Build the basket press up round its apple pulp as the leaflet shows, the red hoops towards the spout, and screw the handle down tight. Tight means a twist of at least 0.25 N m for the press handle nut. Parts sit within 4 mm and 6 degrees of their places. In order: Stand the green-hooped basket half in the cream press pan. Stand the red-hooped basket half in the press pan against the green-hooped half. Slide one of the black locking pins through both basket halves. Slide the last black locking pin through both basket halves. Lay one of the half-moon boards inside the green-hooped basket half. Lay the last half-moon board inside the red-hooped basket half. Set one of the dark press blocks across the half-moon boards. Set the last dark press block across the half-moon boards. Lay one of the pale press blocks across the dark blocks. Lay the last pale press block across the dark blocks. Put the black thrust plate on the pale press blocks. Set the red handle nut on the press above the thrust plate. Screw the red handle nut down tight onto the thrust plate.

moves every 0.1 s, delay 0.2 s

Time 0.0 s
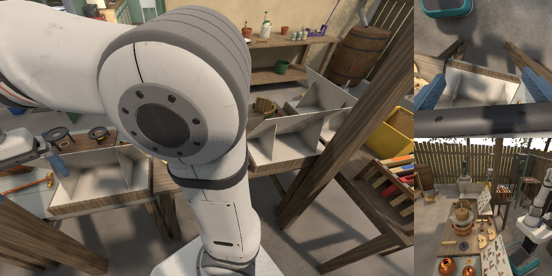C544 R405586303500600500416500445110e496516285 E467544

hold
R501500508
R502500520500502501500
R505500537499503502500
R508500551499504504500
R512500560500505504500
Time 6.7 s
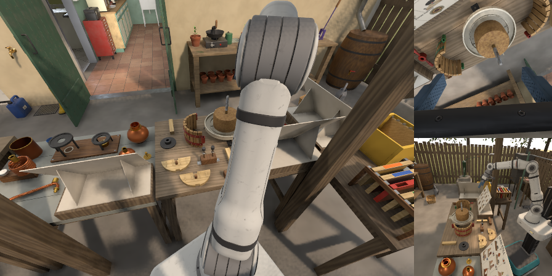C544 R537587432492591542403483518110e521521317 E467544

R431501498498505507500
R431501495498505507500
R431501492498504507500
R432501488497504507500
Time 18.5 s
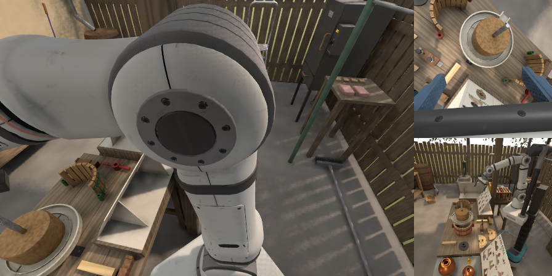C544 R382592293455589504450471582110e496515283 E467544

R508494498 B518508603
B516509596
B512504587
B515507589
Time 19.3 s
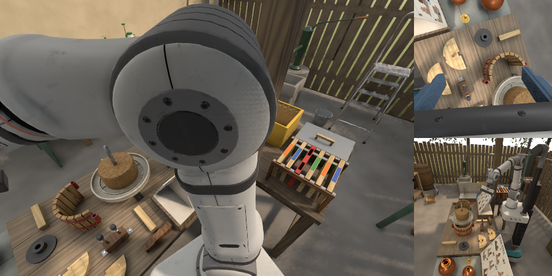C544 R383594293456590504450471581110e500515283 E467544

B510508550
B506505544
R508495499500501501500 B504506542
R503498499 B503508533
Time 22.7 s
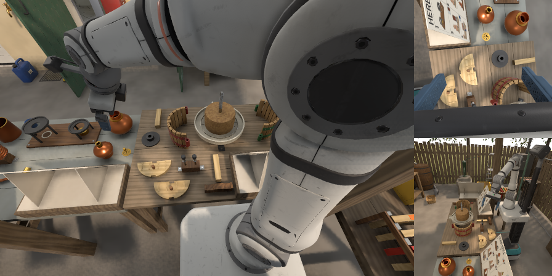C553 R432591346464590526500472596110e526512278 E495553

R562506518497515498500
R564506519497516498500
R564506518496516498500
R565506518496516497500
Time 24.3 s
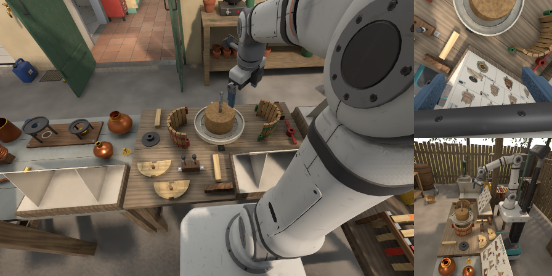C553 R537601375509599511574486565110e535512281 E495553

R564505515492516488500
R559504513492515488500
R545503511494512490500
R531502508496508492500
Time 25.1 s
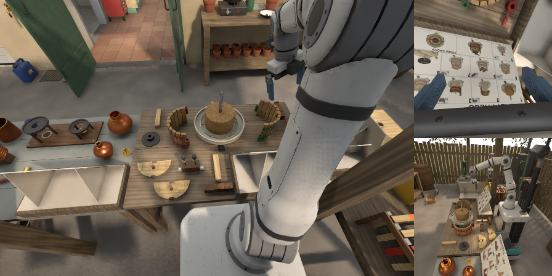C553 R571604384530595490587477543110e540516302 E495553

R505510508506502500460
R511521516513505500500
R519534525519508502500
R523543532522509504500
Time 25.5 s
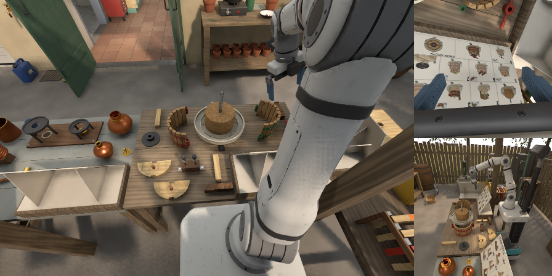C553 R573608387530595497588473538104e541517303 E495553

R525548535522511506500
R525549536520512509500
R525549535517512511500
R526549534513512513500
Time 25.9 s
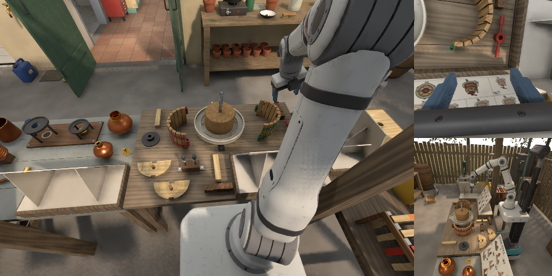C553 R583627401523595521595473515070e547521313 E495553

R524548532509512515500
R522544529505511515500
R517534522502508512500
R511523515501505509500
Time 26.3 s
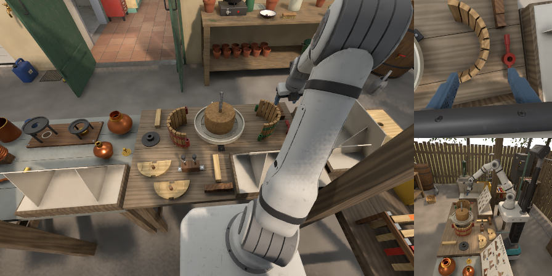C553 R592647414509595530600492496070e559533328 E495553

R505511507
hold
hold
hold
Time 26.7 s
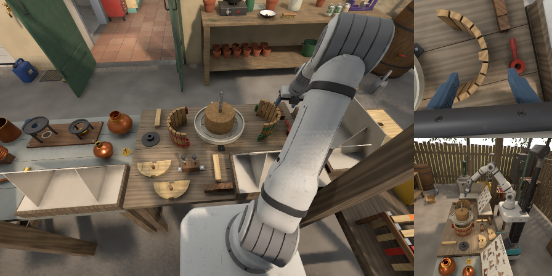C553 R595653418503595530600500491070e564539333 E495553

R501509503500500500476
R501519507
R501528510
R501530511
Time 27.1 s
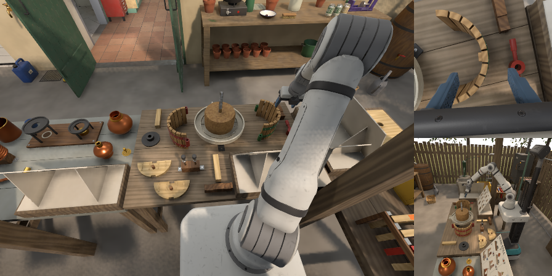C553 R596656419503595530600500491061e565541336 E495553

R501530510
R501528509
R501525508
R501521507
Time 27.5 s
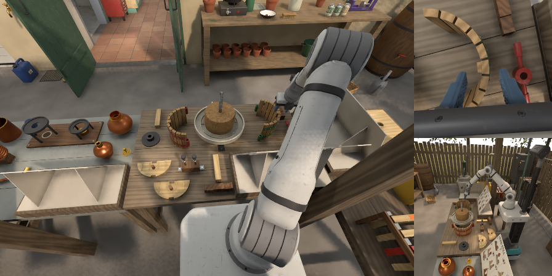C553 R596669423503595530600500491046e567549343 E495553

R500516505
R500512504
R500507502
hold
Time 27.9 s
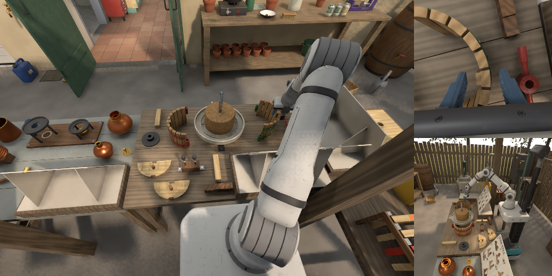C553 R596676426503595530600500491046e568555347 E495553

hold
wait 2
R500500500500501500460
R500499500500501500460
R500499500500500500460
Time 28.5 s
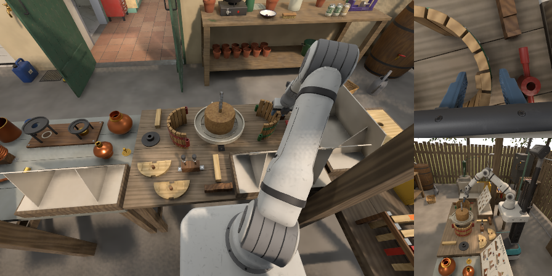C553 R596677426503595530600500491046e568555347 E495553

R500500500500500500463
hold
hold
R500498500
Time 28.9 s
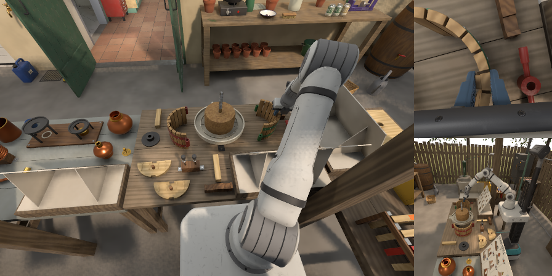C553 R596677426503595530600500491020e568555347 E495553

R500488500500499500500
R500477500500496500500
R499467500501488501500
R498464499501480501500
R498466499501474500500
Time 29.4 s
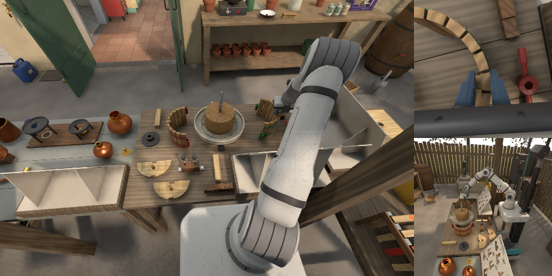C553 R596671426502595530600500495019e568551344 E495553

R498470499500471500500
R498473498500470501500
R498473498501470501500
R497473497501470500500
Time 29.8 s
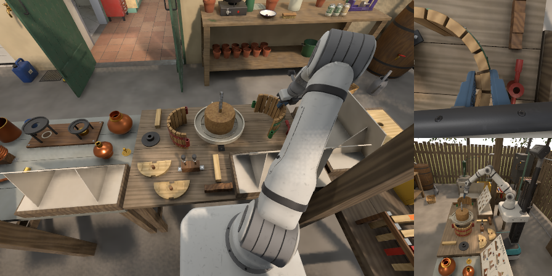C553 R595660426491595529596500528019e569548341 E495553

R497474496500470500500
R497475496500470500500
R497477495500470501500
R497477494500470501500
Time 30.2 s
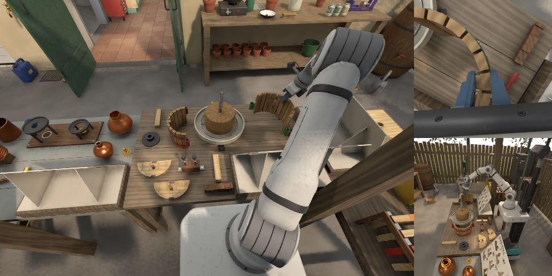C553 R594649425480595523575500567019e570547339 E495553

R497477493500470500500
R497477492500470500500
R496478492500470500500
R497479491500470501500
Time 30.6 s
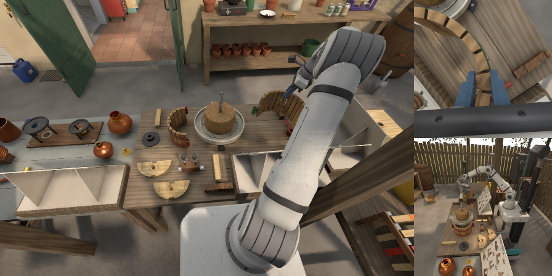C553 R593639422471595510533500594019e570547339 E495553

R497480491500470501500
R497480490500470500500
R496481489500470500500
R496482488500470500500
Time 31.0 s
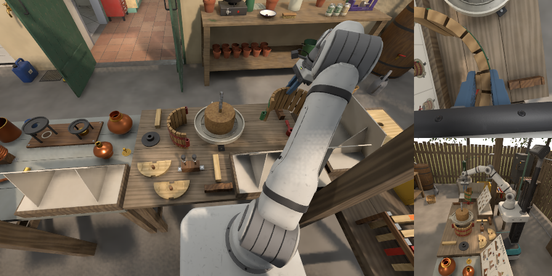C553 R592631418469595497489500599019e570548340 E495553

R496483487500470500500
R496483486500470500500
R495484486499470500500
R496486485499470500500
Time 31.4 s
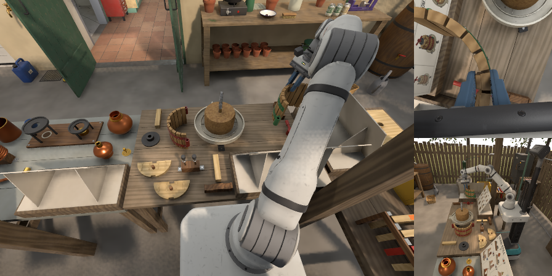C553 R590624413473595484448499585019e567546340 E495553

R495487484500470500500
R494488483500470500500
R494489481500470499500
R494491481499470499500
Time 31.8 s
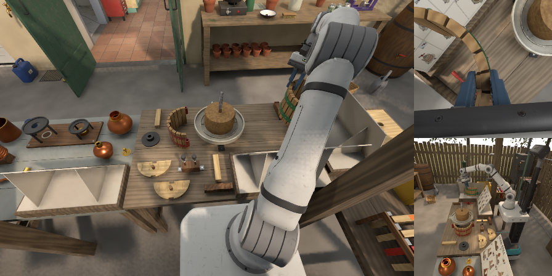C553 R588619407482595474416499554019e563542337 E495553

R493492480499470500500
R492494479500470500500
R492495477500470500500
R491495476500470499500
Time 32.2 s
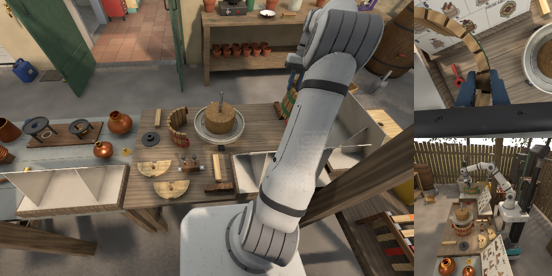C553 R585616399495595469401499513019e557534331 E495553

R490496477500470499500
R487497479500470500500
R485497480499470500500
R484496481499470499500
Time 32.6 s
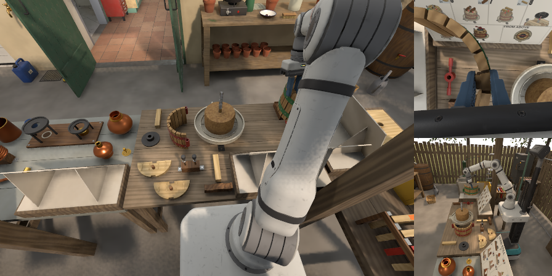C553 R582615391507595470403499474019e552528324 E495553

R482496482500470499500
R478496483500470500500
R475496485500471500500
R470496489500471500500
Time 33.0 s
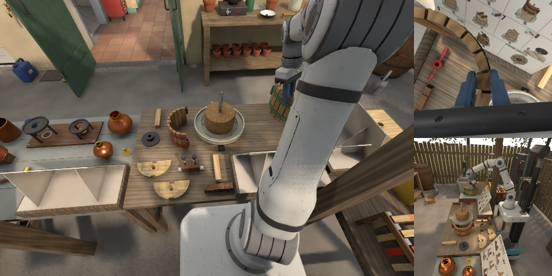C553 R575614382521595477428499431019e543520310 E495553

R463496492501471500500
R454495498501472500500
R448495503500474500500
R444498510500479500500
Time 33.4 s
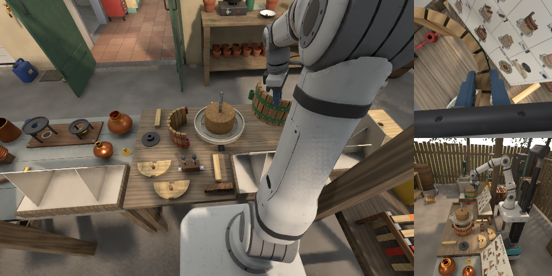C553 R563613378527595487459499409019e538516302 E495553

R444503514500484500500
R446512516501487500500
R450523515501488500500
R459536512500490500500
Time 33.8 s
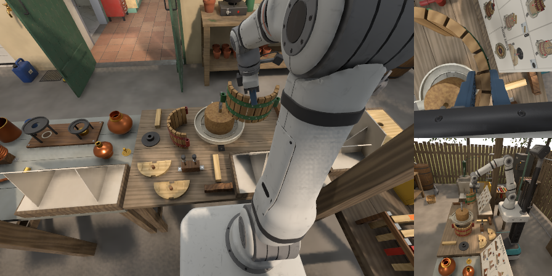C553 R541613381531595496490499400019e532516300 E495553

R469545509500493500500
R480551507501496500500
R488551504501497501500
R494542501
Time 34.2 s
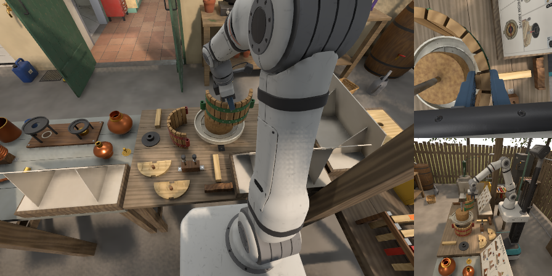C553 R522630386531595501507499400019e524521313 E495553

R498528500
R500513500
R500504500
R500499500
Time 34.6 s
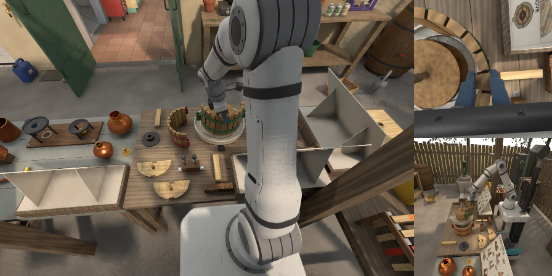C553 R520646386530595502509499400019e521525320 E495553

hold
hold
R500505507
R499513514
R499518518
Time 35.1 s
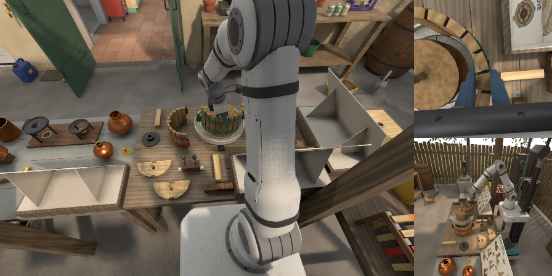C553 R520646387530595502508499400019e521526322 E495553

R499517518501500499500
R499516517
R499516515
R499515509
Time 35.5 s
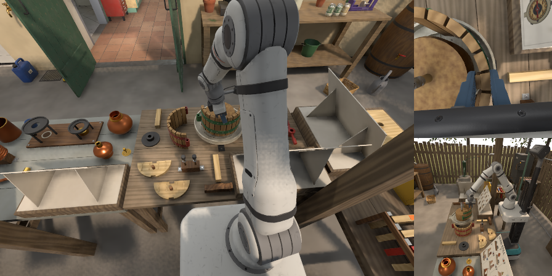C553 R520654394531595502508499400019e519532330 E495553

R500513503
R500509500
R500507499
R500504500
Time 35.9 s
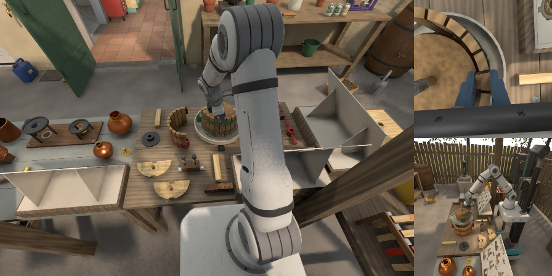C553 R519660397531595502508500400019e518536335 E495553

hold
hold
R500502499500500500510
hold
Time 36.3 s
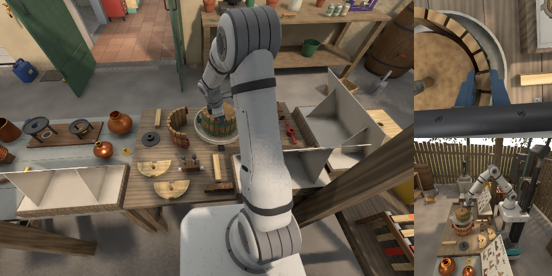C553 R519662397531595502508500400019e518537336 E495553

hold
hold
hold
hold
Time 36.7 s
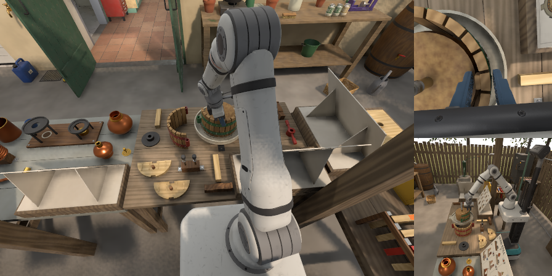C553 R519662397531595502508500400029e518537336 E495553

R498494500
R495483500
R491474499500499500500
R488471499501498501500
R479476500503491502500
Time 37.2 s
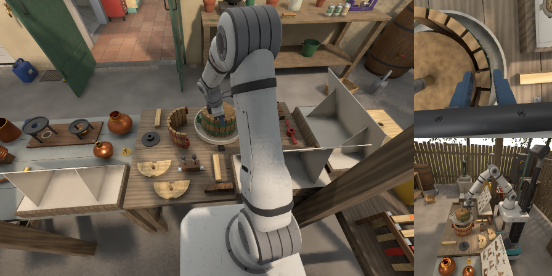C553 R518658397531595503508500400029e518534332 E495553

R465485502506480504500
R451492504509470504500
R440494505512463503500
R434495505512459501500
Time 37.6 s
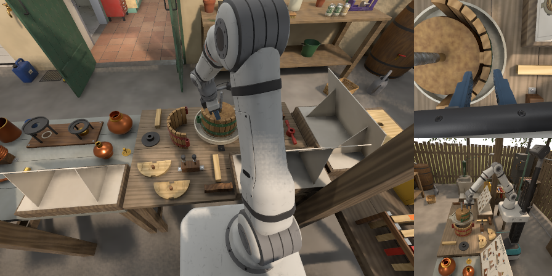C553 R507650398525596514528507404029e514529324 E495553

R432495503510458498500
R432496502507458494500
R431496501503459492500
R435501501500459490500
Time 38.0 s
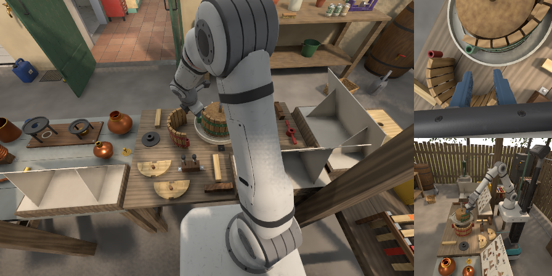C553 R483648399512592537570518431029e509528320 E495553

R443508500500460489500
R458516500501464490500
R475519501502473492500
R490516501503484496500
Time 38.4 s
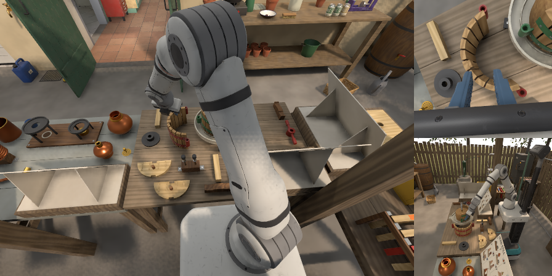C553 R457648399501590543598507483029e498532320 E495553

R497508500502493499500
hold
hold
hold
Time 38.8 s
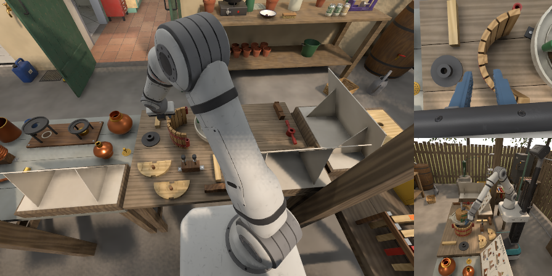C553 R450654399495589545599500511029e494535322 E495553

R500512506500500500517
R499525511
R498534515
R498535515
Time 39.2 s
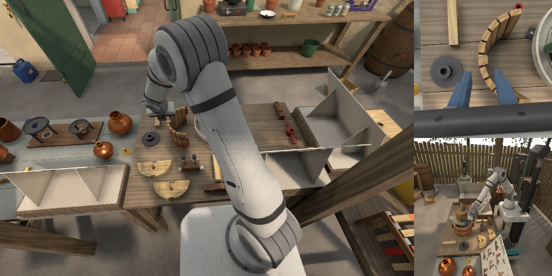C553 R450659401495589545599500510041e492539325 E495553

R499531514
R499527513
R499521511500499500500
R499515508
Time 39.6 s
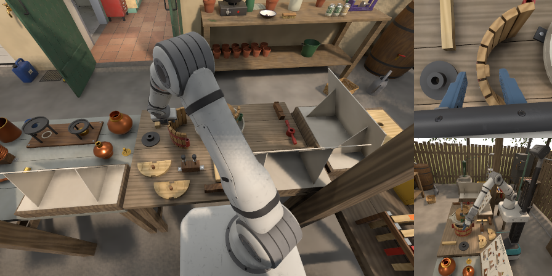C553 R449671406495589545599500510046e489546332 E495553

R500508504
hold
hold
hold
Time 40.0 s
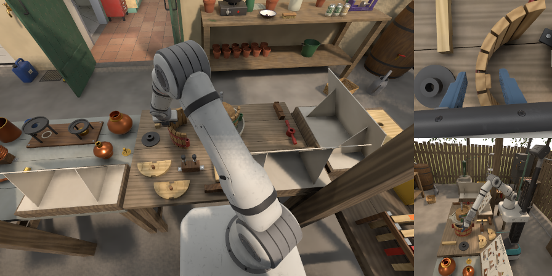C553 R449677409495589545599500511046e487552336 E495553

hold
R500499500500500500460
R500499500500500500460
R500500500500500500460
R500500500500500500463
hold
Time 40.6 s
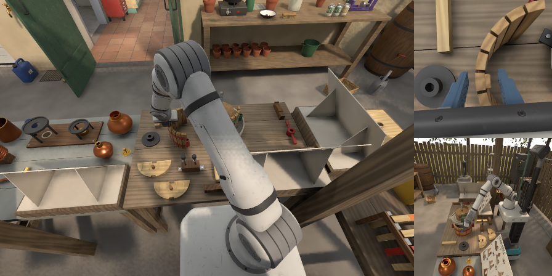C553 R449677409495589545599500511033e487552336 E495553

hold
R500498500
R500488500
R500477500
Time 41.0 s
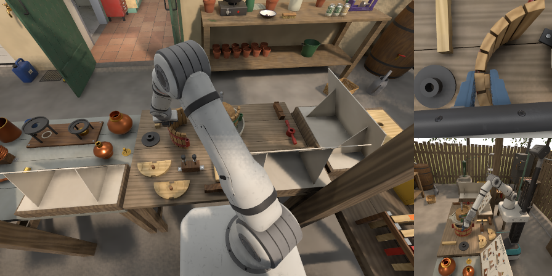C553 R449677409495589544599500511020e487552336 E495553

R500469499
R500468500
R500473508500501500500
R500479519
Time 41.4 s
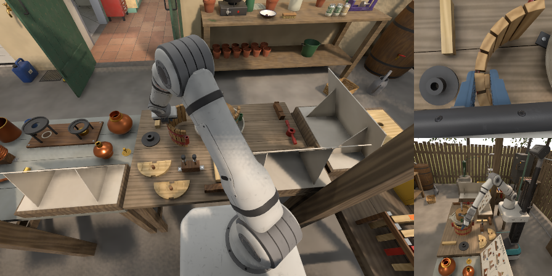C553 R449670409495589544599500511020e489547333 E495553

R499484535501502500500
R498487547501503500500
R498489554501504500500
R499490556501504499500
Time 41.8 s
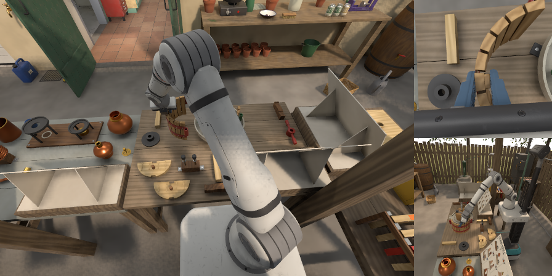C553 R448660420496589545600501509020e492549336 E495553

R500491556501504499500
R502492556501505500500
R510492554501510500500
R519491550501516500500
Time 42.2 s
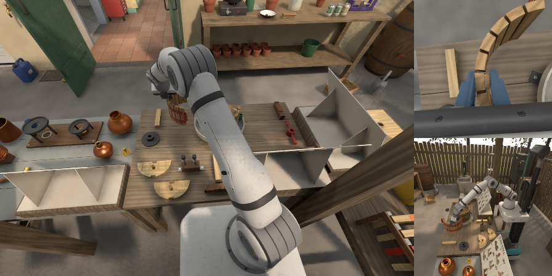C553 R448657443499590544600500503019e491563347 E495553

R531490539501522500500
R540490527501527500500
R546489515502529500500
R547491506501530499500
